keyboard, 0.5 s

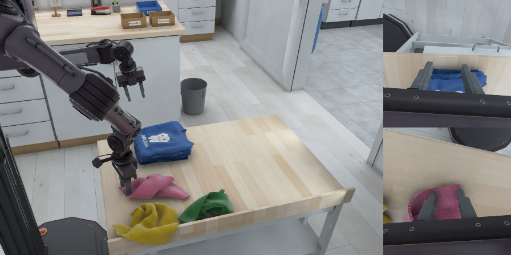R -222 898 929, -1 100 0, -53 0 85, 35. L -225 744 1316, 15 99 5, 95 -16 28, 50. Base. Camera 1713, 1 56 83, 100 -2 0

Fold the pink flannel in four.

R> x6
